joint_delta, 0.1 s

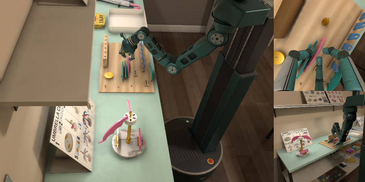R joints 44 26 105 7 -89 147, 422 -364 95, -7 -29 -95, -97 25 0, 21, tips 0 -19 152, 16 9 152, -16 10 152. Torso joints 644. Base. Camera 881 903 1183, -27 -64 -72, -94 32 7

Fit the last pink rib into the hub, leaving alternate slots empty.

R500498499490502504501t500500500i500500500m500500499 B500500500
